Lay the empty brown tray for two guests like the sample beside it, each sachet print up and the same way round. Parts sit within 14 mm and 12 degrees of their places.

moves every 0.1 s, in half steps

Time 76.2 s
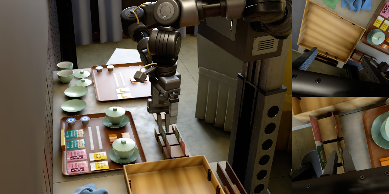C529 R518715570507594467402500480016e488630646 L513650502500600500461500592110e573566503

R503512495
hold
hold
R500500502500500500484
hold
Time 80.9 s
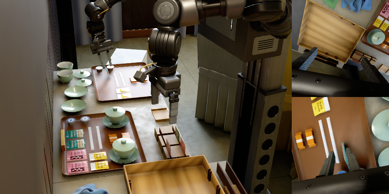C529 R450717726526592471404521480028e485618751 L513650502500600500461500592110e573566503

hold
R498502498
R485506497
R471514495
R464520494
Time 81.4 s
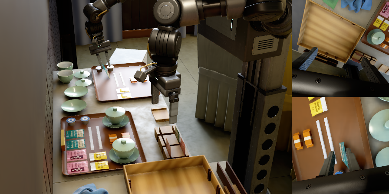C529 R448718726526592471404521481028e482619747 L513650502500600500461500592110e573566503

R466524494
R469528496
R471530497
R475530499
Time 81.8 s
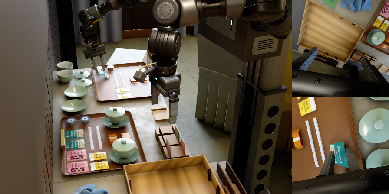C529 R440724725526592471404521480028e478626735 L513650502500600500461500592110e573566503

R477526498
R486518499
hold
hold
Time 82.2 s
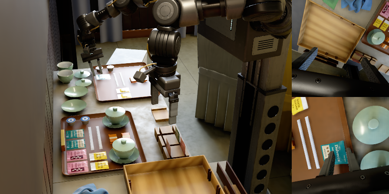C529 R437728725526592471404521480028e476632727 L513650502500600500461500592110e573566503

hold
hold
R506470489
R516446475
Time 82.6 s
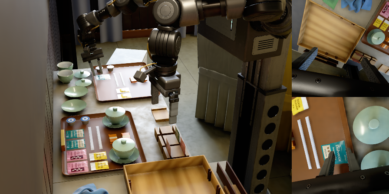C529 R438727724526592471404521481028e476630729 L513650502500600500461500592110e573566503

R535442447498500500500
R553456425498500502496
R560466407499500504500
R566474398499500504500
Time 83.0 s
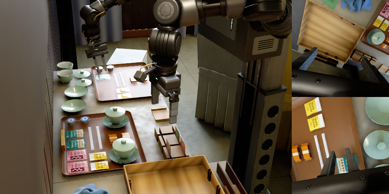C529 R445718713524592470404519481024e482620745 L513650502500600500461500592110e573566503

R571482389499500504500
R573486389497500505500
R571488391497500505500
R573488391e490506481
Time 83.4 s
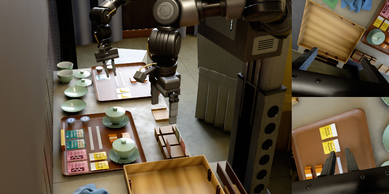C529 R460713688520593470403515481024e484621749 L513650502500600500461500592110e573566503

R573486389498500502500e482506467
R571486393498500502500e480510461
R573486391499500504500e479516451
R573486391499500504500e474516436
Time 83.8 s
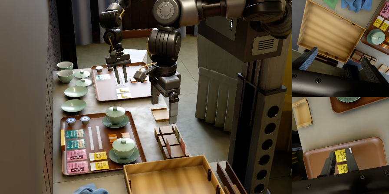C529 R475711665518593469403512481024e480623741 L513650502500600500461500592110e573566503

R571486391499500504500e471516422
R571486391e471516412
R571486391498500502500e473516401
R571486391499500504500e478516392
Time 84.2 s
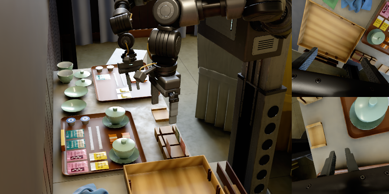C529 R489708642515594468402509481024e473627723 L513650502500600500461500592110e573566503

R571486391499500504500e482512383
R571486391499500504500e490508372
R570486395499500504500e498504370
R571486391499498504500e509502362
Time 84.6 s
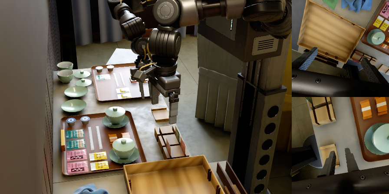C529 R503705620512594468402506481024e471629697 L513650502500600500461500592110e573566503

R571486391499500504500e519502362
R571486391499500504500e529496362
R570488395497500507500
R568490398497500507500
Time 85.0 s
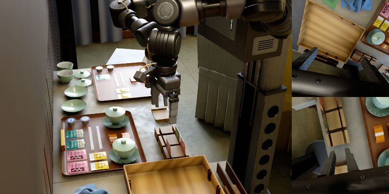C529 R518702597509594467402503480024e476628668 L513650502500600500461500592110e573566503

R560498407499500506500
R552508419
R541524435
R531538449498500500500
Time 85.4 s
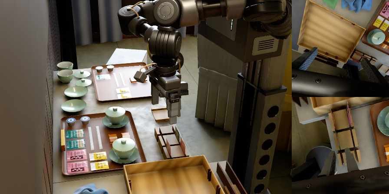C529 R528703581507594467402500480024e486630649 L513650502500600500461500592110e573566503

R517532470
R506516489
hold
hold
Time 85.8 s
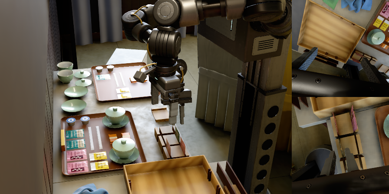C529 R531708575506594467402500480024e489633646 L513650502500600500461500592110e573566503

R501512496
R502526489500500500492
R504530489
R502526491e507512497
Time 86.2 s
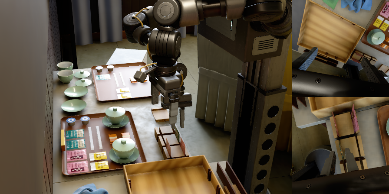C529 R531712574506594467402500480019e491636645 L513650502500600500461500592110e573566503

R501524494e506508497
R501522494
hold
hold
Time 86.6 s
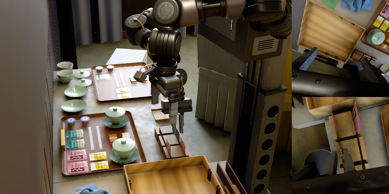C529 R531717573506594467402500480016e492638644 L513650502500600500461500592110e573566503

R500500500
R500500500500500500484
hold
hold
hold
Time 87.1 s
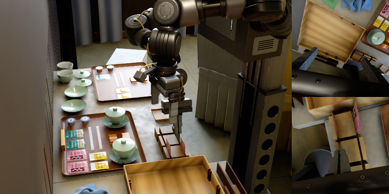C529 R531717572506594467402500480002e492638644 L513650502500600500461500592110e573566503

hold
hold
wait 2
R500476500500500500506
R498452502
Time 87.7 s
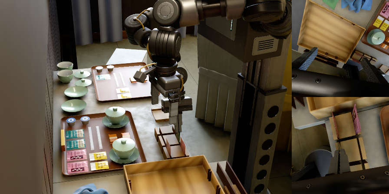C529 R531714572506594467402500480002e492637644 L513650502500600500461500592110e573566503

R492436514
R486436531
R465446564500500498500
R445464596501500496500e436476591
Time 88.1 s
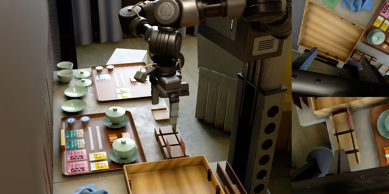C529 R527702581507594466402500481002e486629649 L513650501500600500461500592110e573566503

R432482615501500494500e433486618
R429496619503500493500e439494631
R431504619503500493500e449498640
R432506617501500494500
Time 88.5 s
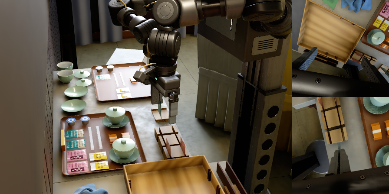C529 R512701606511594467402504481002e474627675 L513650502500600500461500592110e573566503

R430506617501500494500
R430506617503500493500
R430506617
R430506617501500496500
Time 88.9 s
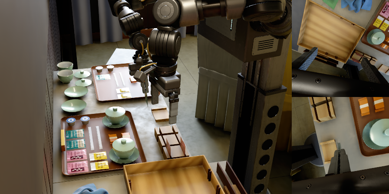C529 R498702630514594468402508481002e471627706 L513650502500600500461500592110e573566503

R432506615501500494500e517484633
R432506615e523476624
R430506617501500496500
R430506615503500495500
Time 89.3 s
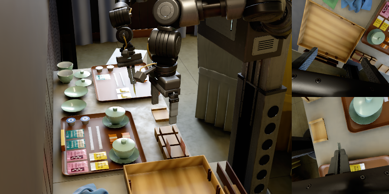C529 R484703654518593468403512481002e476623732 L513650502500600500461500592110e573566503

R428504617503500493500
R430504617
R430506615501500496500
R430506615501500496500e525478548
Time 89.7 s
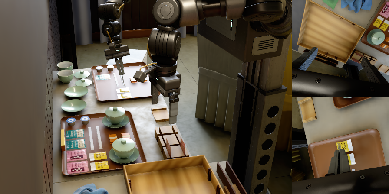C529 R470704679522593469403516481002e483620749 L513650502500600500461500592110e573566503

R432506615503500493500
R432508613503500493500
R439518599
R449526585502500498500
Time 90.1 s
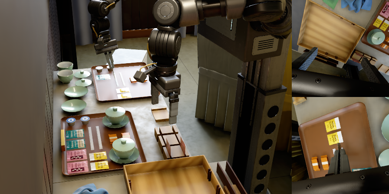C529 R457707701525592470404520481002e486617753 L513650502500600500461500592110e573566503

R465540562
R479550539
R489548518
R497534507500500500526
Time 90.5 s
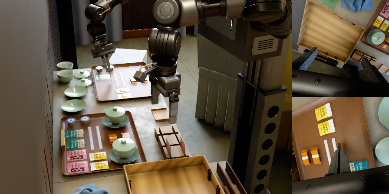C529 R453715708526592470404521481002e485621751 L513650502500600500461500592110e573566503

R500518500
hold
hold
hold
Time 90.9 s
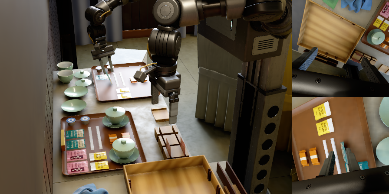C529 R453717708526592470404521481028e485622750 L513650502500600500461500592110e573566503

hold
R498500500
R486506499
R473514495
R466522494
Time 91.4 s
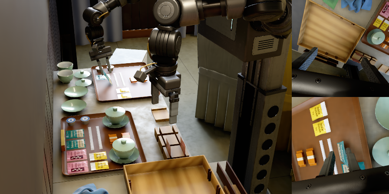C529 R450719708526592470404521481028e483623747 L513650502500600500461500592110e573566503

R466524494
R469526496
R471528497
R473530499
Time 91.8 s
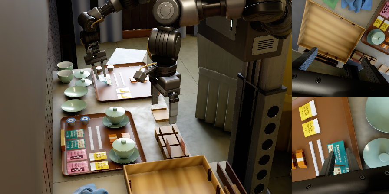C529 R443725707526592470404521481028e479627737 L513650502500600500461500592110e573566503

R477528498
R486518499
hold
hold
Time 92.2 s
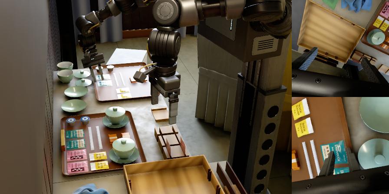C529 R441728707526592470404521481028e477630730 L513650502500600500461500592110e573566503

hold
R508468486
R516442466
R534438433501500504500e511456557
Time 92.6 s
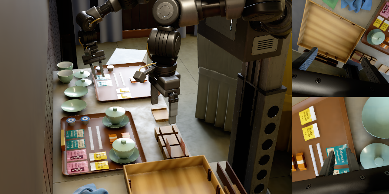C529 R443721703526592470404520481028e478626735 L513650502500600500461500592110e573566503

R553454403499500504496
R564468384499500504500
R565478380499500504500
R567484380499500504500
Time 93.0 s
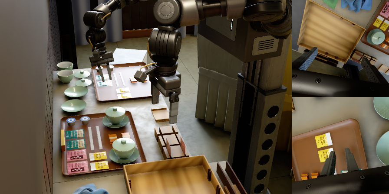C529 R455715679522593470403516481024e479624740 L513650502500600500461500592110e573566503

R567484378497500505500
R567486380497498505500e483510454
R567486382e478506439
R567484380499500504500
